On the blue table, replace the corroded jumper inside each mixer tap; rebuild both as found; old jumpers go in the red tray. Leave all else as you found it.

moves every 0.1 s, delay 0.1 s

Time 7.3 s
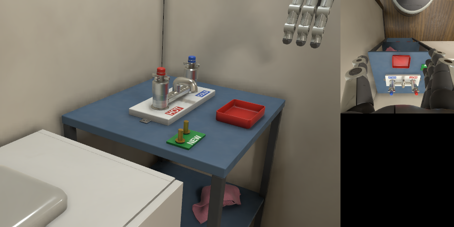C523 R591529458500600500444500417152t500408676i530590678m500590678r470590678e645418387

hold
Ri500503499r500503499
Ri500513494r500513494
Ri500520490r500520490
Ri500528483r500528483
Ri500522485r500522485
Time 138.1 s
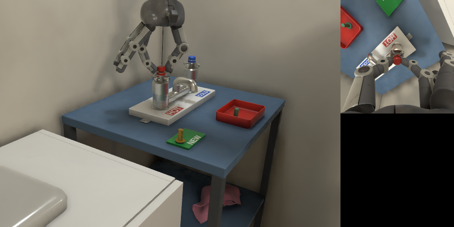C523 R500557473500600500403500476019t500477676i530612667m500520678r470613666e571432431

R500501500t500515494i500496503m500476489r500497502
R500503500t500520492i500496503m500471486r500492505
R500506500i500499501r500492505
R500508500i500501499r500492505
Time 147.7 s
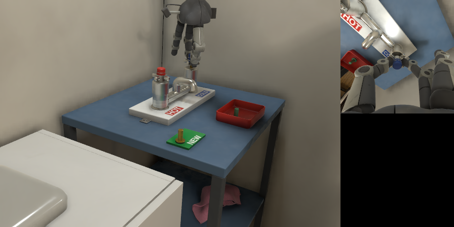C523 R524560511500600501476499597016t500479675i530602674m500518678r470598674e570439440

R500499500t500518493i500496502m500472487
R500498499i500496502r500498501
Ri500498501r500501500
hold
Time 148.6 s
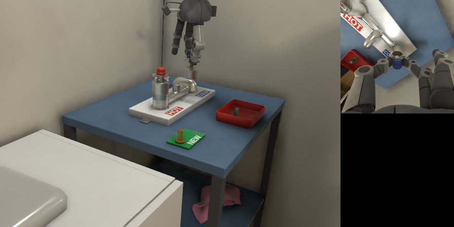C523 R524559511500600500476500597017t500479675i530598675m500519678r470594677e571439440

R500484499500503500500t500510497m500484494
R501477498500506500500t500508498m500487495
R502472497500511500500t500509497
R503471494500515499500m500486494
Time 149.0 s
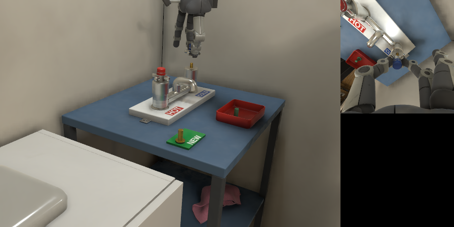C523 R524551510500600501483499598018t500477676i530598675m500519678r470595677e572436438

R504471491500517499500t500510496m500485494
R506473487500517499500
R509478483500517499500t500511496m500484494
R511484479500518499500
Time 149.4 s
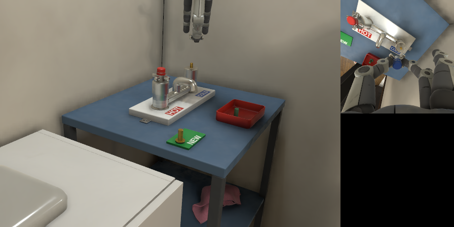C523 R526539506501600501508499600018t500478676i530598675m500519678r470595677e574430431

R513494475500518499500
R514504474500517499500t500510496m500485494
R513513477500517499500
R511519480500517499500t500510497
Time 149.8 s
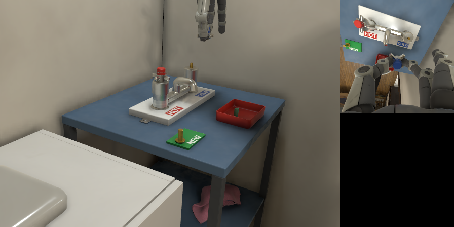C523 R531537496502600501532498595018t500478676i530598675m500519678r470595677e578423422

R511524483500518498500
R510527485501517499500t500509497m500486495
R509534487501513499500
R509541488500509499500
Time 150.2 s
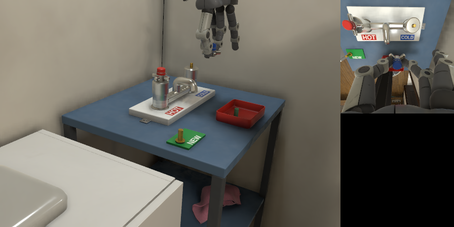C523 R536548488504600501556497583018t500478676i530598675m500519678r470595677e576423418

R508547491500505500500
R507549494
R505546497
R503542499
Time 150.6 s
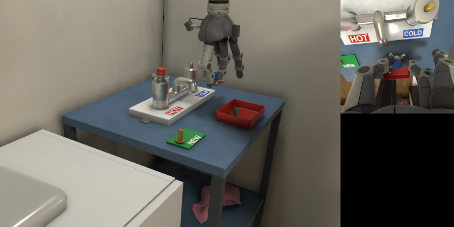C523 R539568484505600501563497577018t500478676i530598675m500519678r470595677e570429422

R502533501
R501524501
R500515500
R500510500
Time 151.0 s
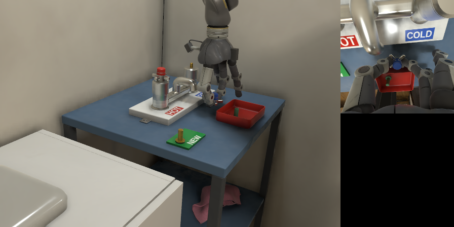C523 R540583484505600500563497578018t500478676i530598675m500519678r470595677e564437428

R500506500t500508497m500488495
R500504500t500507498m500490496
Rt500508497m500488495
Rt500509497m500486495
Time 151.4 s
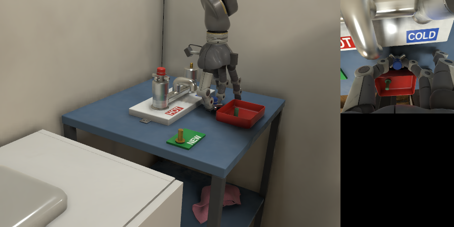C523 R540586484504600501563497578018t500478676i530598675m500519678r470595677e563438430

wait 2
Rt500505499m500493498
Rt500499500m500499500
Rt500498500m500501500
Rt500497500m500502500
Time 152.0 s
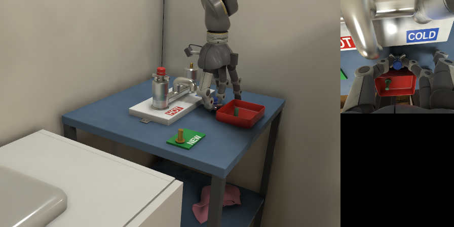C523 R540586484504600501563497578019t500478676i530598675m500520678r470595677e563438430

R500499500t500496500m500503499
R500497500t500494500i500507496m500505499r500509496
R500490500t500494500i500515491r500517491
R500482500i500516490m500504500r500521487
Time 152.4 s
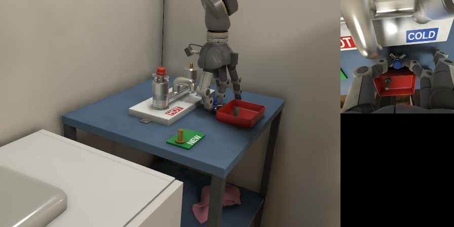C523 R540586484504600501563497578025t500475676i530598675m500523678r470595677e563438430

R500471500500501500500t500489500i500514490m500511500r500518488
R500462501500503500500t500490500i500512491m500511500r500514489
R497454504500508501500i500510492
R494451509500513501500r500505495
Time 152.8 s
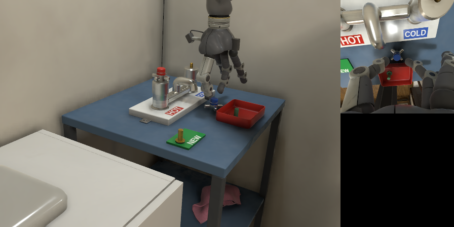C523 R540574484504600501565497576045t500465676i530618663m500533678r470619662e567431424

R490454517500516501500t500498500i500503497
R484461525500516501500
R478474534500516501500
R475489540499516501500i500503497
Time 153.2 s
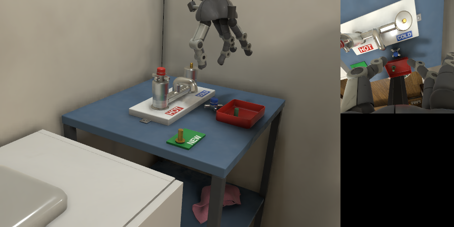C523 R537556490502600501578498562053t500461676i530623658m500537678r470623658e572427420

R476505540499514501500r500501500
R479516535500511501500
R486524522501507501500
R493528510501503501500
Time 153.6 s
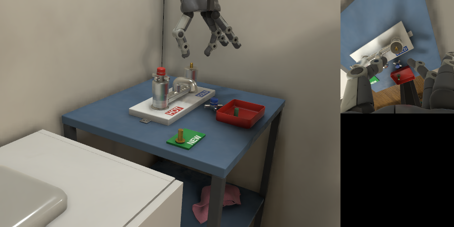C523 R526554508501600500591499542053t500461676i530622660m500537678r470626656e563438430

R497527503
R499523502
R500517500
R501512500
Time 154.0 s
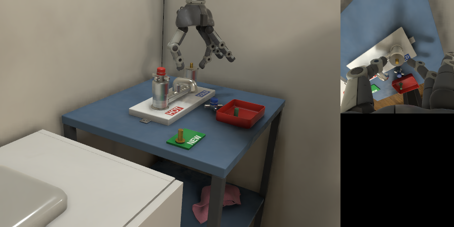C523 R524565511501600500592499539053t500461676i530622660m500537678r470625657e559445434

R500507499
R500504500
hold
hold
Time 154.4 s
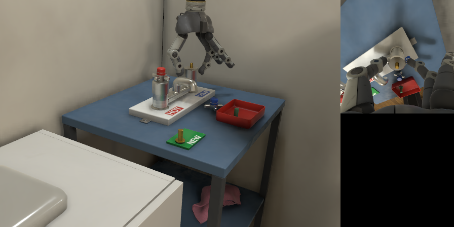C523 R524569511500600500592500540053t500461676i530622660m500537678r470625657e558446435

hold
R500500500t500505500i500503497m500496500
R500501500500499500500
Rm500496500
Rt500505500m500496500
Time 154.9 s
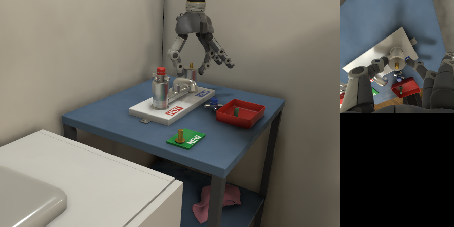C523 R524569511500600500592500540047t500464676i530621660m500534678r470625657e558446435

Rt500499500m500496500
R500499500t500499500m500496500
R500498500t500502500m500498500
R500496500500501500500t500507498i500501499m500493498r500497503
R500490500t500511498i500497503m500488497r500493506
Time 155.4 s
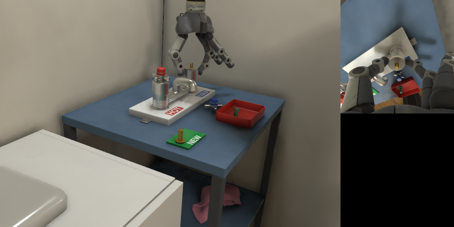C523 R524569511500600500591500540043t500465676i530621660m500531678r470625657e558446435

R500483500t500510497i500493505m500487496r500491508
R500472500t500510498i500492506m500486497r500492506
R501464500t500510498i500492506r500492506
R502465500i500492505m500486496r500493505
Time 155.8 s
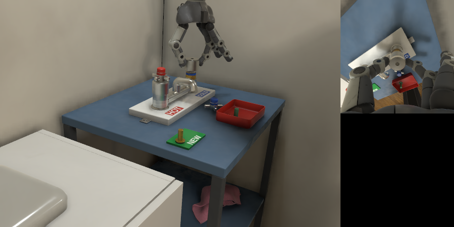C523 R524559511500600501592500540040t500468675i530613666m500531678r470614666e560443433

R505474499500501500500r500497502
R513491495499504500500
R524508492499507500500i500494503
R533523490500511500500i500493504
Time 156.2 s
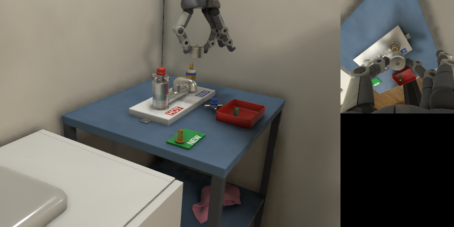C523 R527551510500600500593500537040t500468676i530606671m500531678r470606672e564437429

R536531489500515500500
R537536488500517500500i500495503
R536538488500518499500
R534537489500517499500
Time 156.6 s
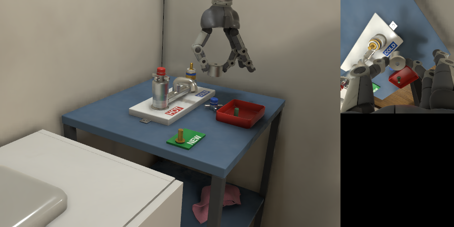C523 R544566504500600500599500513040t500468676i530598675m500531678r470605672e565435429

R530535490500515500500
R523528493500511500500
R516522495500506500500
R508516497
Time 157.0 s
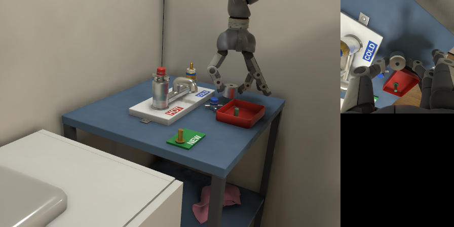C523 R556580500500600500600500493040t500468676i530597676m500531678r470605672e564438432

R503511499
R501506500
R500504500
hold
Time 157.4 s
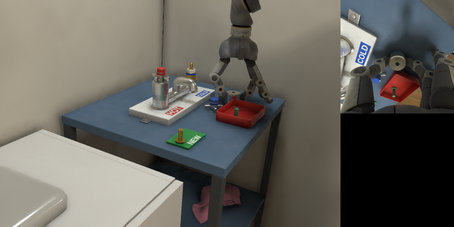C523 R557584499500600500600500493039t500468676i530597676m500530677r470605672e564441435

hold
Rt500507498m500490497r500502499
Rt500502499m500496499r500501500
R500500500t500499500m500501500
R500498500t500498500m500502500
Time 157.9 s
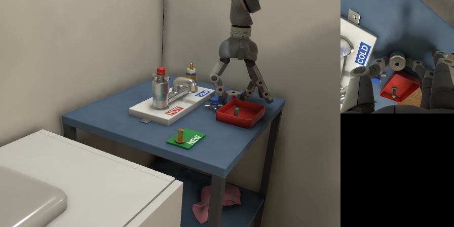C523 R557584499500600500600500493041t500467676i530597676m500531677r470606672e563441435

R500491500t500497500m500503500
R500483500t500501500i500527481m500499500r500517488
R499472500500501500500t500506499i500524484m500492499r500518486
R496465501500503500500t500510498i500512492m500487497r500511492
